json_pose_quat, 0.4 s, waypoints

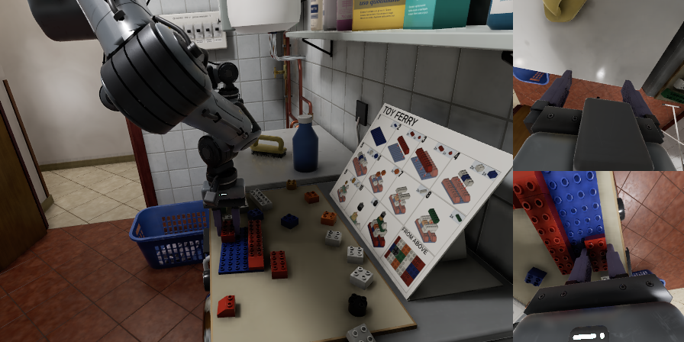R 222 -214 38, 0 1 -100, -99 15 0, 30. L 294 259 137, 0 0 -100, 0 -100 0, 94. Base. Camera 205 -878 474, 13 91 -40, 98 -17 -7
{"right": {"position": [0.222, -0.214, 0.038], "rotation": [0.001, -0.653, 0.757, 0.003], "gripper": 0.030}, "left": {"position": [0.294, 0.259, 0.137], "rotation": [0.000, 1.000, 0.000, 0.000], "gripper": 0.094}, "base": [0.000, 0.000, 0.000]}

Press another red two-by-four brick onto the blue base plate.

{"right": {"position": [0.221, -0.214, 0.039], "rotation": [-0.001, -0.649, 0.761, 0.002], "gripper": 0.000}}
